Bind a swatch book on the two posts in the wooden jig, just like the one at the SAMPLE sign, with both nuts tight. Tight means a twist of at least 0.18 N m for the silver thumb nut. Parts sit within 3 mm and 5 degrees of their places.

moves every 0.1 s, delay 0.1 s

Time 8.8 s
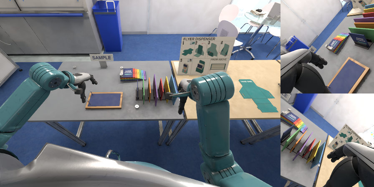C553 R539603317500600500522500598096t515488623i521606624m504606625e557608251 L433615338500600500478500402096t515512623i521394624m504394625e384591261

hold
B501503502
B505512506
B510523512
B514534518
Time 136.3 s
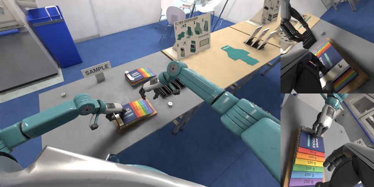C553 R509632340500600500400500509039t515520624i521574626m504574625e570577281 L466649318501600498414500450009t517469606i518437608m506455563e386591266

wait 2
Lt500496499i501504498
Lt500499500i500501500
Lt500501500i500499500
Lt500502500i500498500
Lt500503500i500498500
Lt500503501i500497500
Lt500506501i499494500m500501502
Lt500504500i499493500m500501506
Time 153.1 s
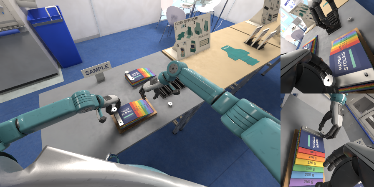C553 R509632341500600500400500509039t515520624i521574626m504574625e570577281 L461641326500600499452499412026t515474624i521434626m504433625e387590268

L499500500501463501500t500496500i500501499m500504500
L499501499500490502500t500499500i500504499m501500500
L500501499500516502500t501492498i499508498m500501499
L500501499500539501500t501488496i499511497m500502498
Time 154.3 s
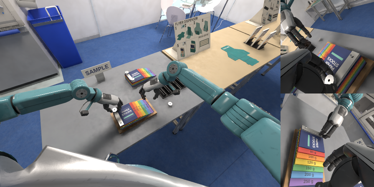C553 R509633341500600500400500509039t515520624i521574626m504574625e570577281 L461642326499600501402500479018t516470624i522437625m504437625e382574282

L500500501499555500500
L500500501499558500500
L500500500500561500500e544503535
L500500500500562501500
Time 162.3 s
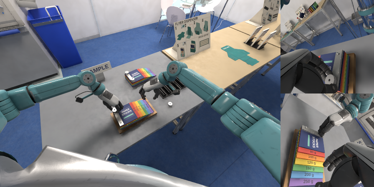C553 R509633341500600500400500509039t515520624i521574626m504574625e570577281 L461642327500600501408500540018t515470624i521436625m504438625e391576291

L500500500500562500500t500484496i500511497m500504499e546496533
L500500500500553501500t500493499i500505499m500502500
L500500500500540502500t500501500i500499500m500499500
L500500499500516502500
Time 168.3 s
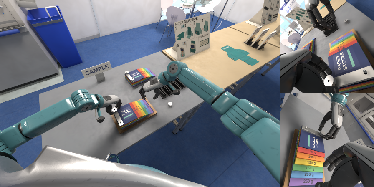C553 R509633341500600500400500509039t515520624i521574626m504574625e570577282 L461642326500600499447499415028t515475624i521431625m504431625e389595264

L500499500501458501500t500496500i500504500m500504500
L500500500501481501500t500496499i500501500m500501500
L500500500500508501500t502489497i500505499m500502499
L500501500500533501500t503482494i500509497m500504498
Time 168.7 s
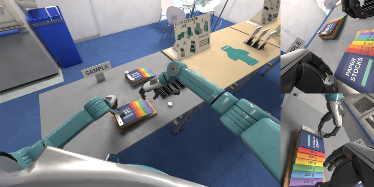C553 R509633341500600500400500509039t515520624i521574626m504574625e570577281 L461642327501600500502500400021t514472625i521435625m504436626e405607256

L500501500500551500500i500510497m500505498
L500500500500558500500t501482494i499511496m500506498
L501500500500558500500
L501500500499555499500e476453541
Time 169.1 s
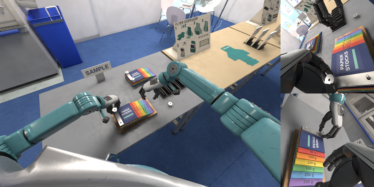C553 R509633341500600500400500509039t515520624i521574626m504574625e570577282 L461642327499600500442500418018t516469624i521435625m504437625e389594264

L501500500499552499500i500511497e488456544
L499500501499549499500
L499500501500550499500e515491530
L500500501500553499500
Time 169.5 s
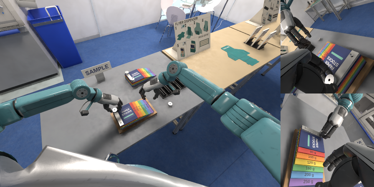C553 R509633341500600500400500509039t515520624i521574626m504574625e570577281 L461642326499600500402499480018t516469624i521435625m504438625e383578280

L500500501500556500500
L500500500499560500500
L500500500499562500500
L500500500500562501500t500484495
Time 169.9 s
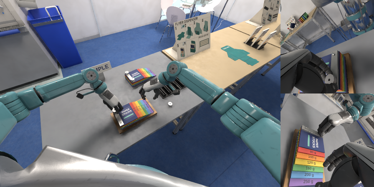C553 R509633341500600500400500509039t515520624i521574626m504574625e570577281 L461642327501600501418500557018t516469624i521435625m504438625e396580293

L500499500500555501500t500492498i500505499m500502499
L500499500500543501500t501500500i500499500m500499500
L500500500500518501500t500501500
L500500499500491501500t500501500i500498500m500498500
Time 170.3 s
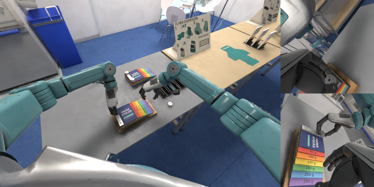C553 R509633341500600500400500509039t515520624i521574626m504574625e570577281 L461642327501600500481500598020t516470624i521434625m503437625e412579303

L500500499500467500500t500502500i500498500m500498500e477501489
L500500499500450500500t500502500i500497500m500497500
L500500499500441500500t500502500i500499500
L500500500500438499500m500497500
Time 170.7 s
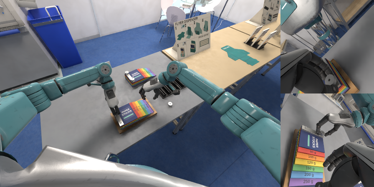C553 R509633340500600500400500509039t515520624i521574626m504574625e570577281 L461642327500600501446499584025t516473624i521432625m503434625e405579299

L500499500500440499500t500502500
L500499500500442499500t499502500m501498500e462490469
L501499500500444499500i500499500e470493470
L502499499500447498500e482509465
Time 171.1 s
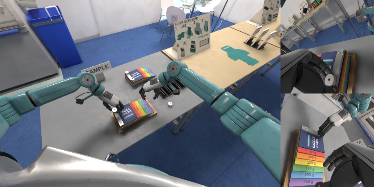C553 R509633341500600500400500509039t515520624i521574626m504574625e570577281 L461642327499600500401499513028t516475624i521432625m503432625e388578285

L503499499501448498500e496530457
L502500500501446499500e511545452
L500499501501442500500t500498500i500502500m500502500
L499499502501439500500t500495500i500504500m500504500
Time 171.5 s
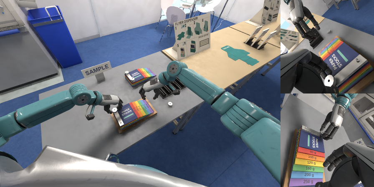C553 R509633341500600500400500509039t515520624i521574626m504574625e570577281 L462642326500600499420500441030t515475624i521431625m504431625e385588269

L500499502501439500500i500504500m500504500
L500499501501448501500t500496500i500504500m500504500
L500499501501463501500t500499500i500502500m500501500
L500499501501490501500t501494498i500503499m500501499
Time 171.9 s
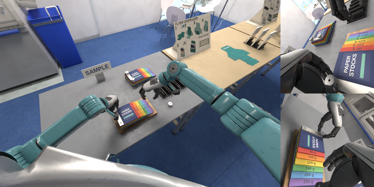C553 R509633341500600500400500509039t515520624i521574626m504574625e570577282 L461642327500600500489500401023t515472624i521434625m504435625e403606256

L500500500500516501500t501487497i499507498m500503499
L499500500500539500500t502481494i499510497m500504498
L500500500500553500500t501483495
L499500500500558499500t500483495i500511497m500506498
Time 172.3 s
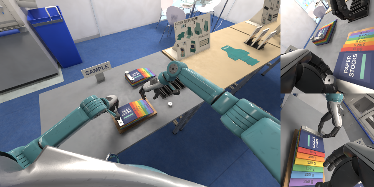C553 R509633341500600500400500509039t515520624i521574626m504574625e570577282 L461642327499600500475500403019t516470624i521436625m504436625e399604257

L499500500500557499500
L500499501500555499500e479456541
L500499501499553499500t499484495e491460544
L498500502499552499500e505474540
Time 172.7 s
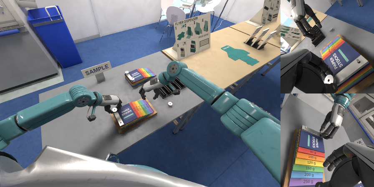C553 R509633341500600500400500509039t515520624i521574626m504574625e570577281 L461642326499600501412499453018t516469624i522437625m504437624e384585272

L499500502500553499500
L500500501500556499500
L500500501499559499500
L501500501499561500500
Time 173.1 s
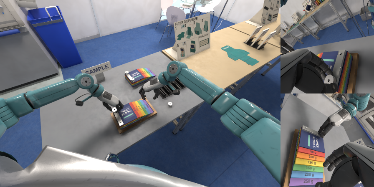C553 R509633341500600500400500509039t515520624i521574626m504574625e570577282 L460642327500600501404499528018t516469624i522437625m504436625e390580287

L501499501500562500500
L501499500500559500500t499489497i499506498m501504499
L501499500500548500500t500497499i500502499m500501499
L502499500499535501500t500501500i500499500m500499500
